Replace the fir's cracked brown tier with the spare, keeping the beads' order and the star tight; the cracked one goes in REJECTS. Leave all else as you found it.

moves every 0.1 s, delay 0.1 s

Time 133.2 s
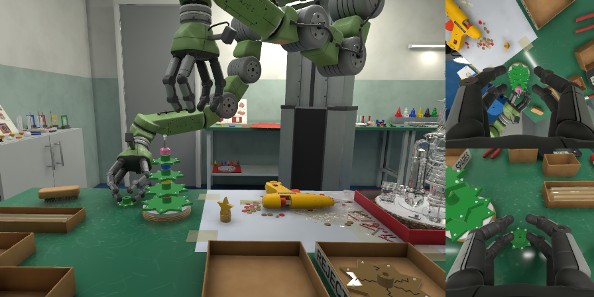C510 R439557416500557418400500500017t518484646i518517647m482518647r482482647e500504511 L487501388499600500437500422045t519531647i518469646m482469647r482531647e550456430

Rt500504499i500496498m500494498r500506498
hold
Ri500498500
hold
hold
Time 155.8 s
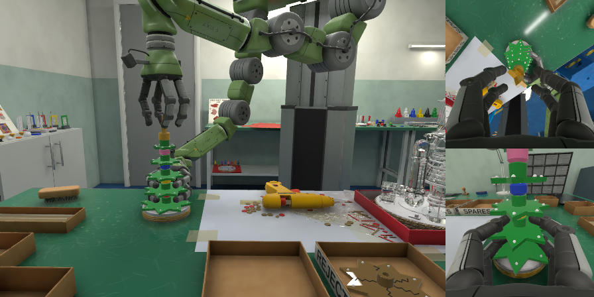C510 R467553406504506400400500496030t518477646i518523646m482523647r482477647e512511516 L467510405500600500425500567044t519530647i518470647m482470647r482530647e537458435

L501495499500463500500
L501492498500452501500
L501493498500453500500
L501495499500465500500
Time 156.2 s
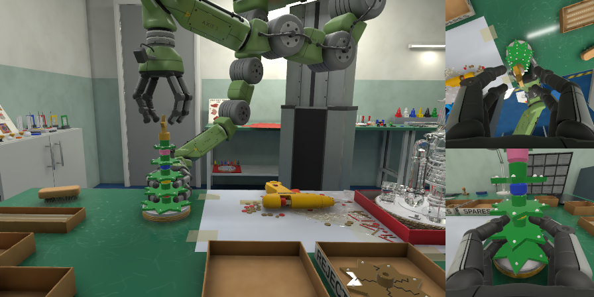C510 R467553406504506400400500496030t518477646i518523646m482523647r482477647e512511516 L467508405500600500403500523044t519530647i518470647m482470647r482530647e537460435

L501497499500476500500
Rr500499500 L501498499500480500500
Rm500499500 L501497498500481500500
L501497499500481500500
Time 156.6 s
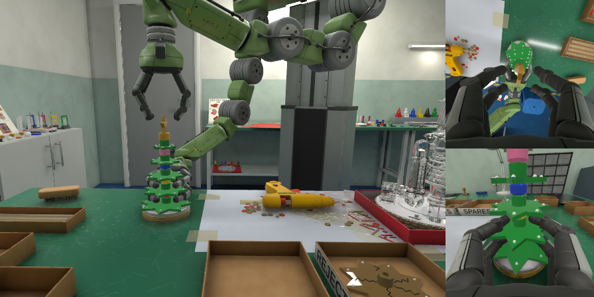C510 R467553406504506400400500496030t518477646i518523646m482523647r482477647e512511516 L467506405500600500402500481044t519530647i518470647m482470647r482530647e536461434

L501497499500472500500
L500498500500457500500
L500499500500446500500
L501500500500441500500
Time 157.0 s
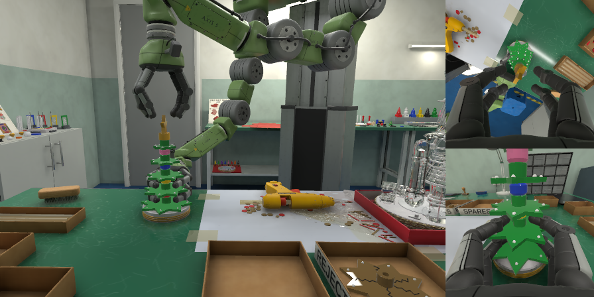C510 R467553406504506400400500496030t518477646i518523646m482523647r482477647e512511516 L467505404500600499418499442044t519530647i518470647m482470647r482530647e535463434

L501500499500440500500
L500500499500441500500e498502499
L500500499500441500500e499497500
L501500500500441500500e500497500
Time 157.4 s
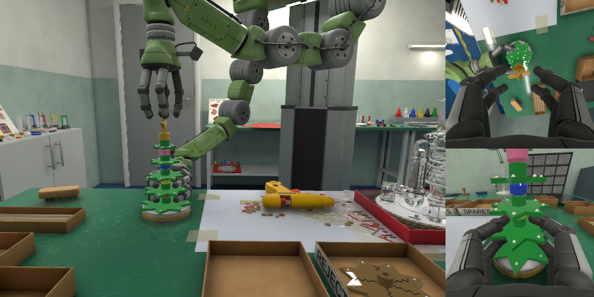C510 R467553406503506400400500497030t518477646i518523646m482523647r482477647e512511516 L467505404500600499488499401044t519530647i518470647m482470647r482530647e534466434

L501500500500440500500e499500500
Rm500501500 L501500500500440500500e499500499
Rm500501500r500500501 L500501500500444500500e499500499
Rm500500501 L501502500500450500500
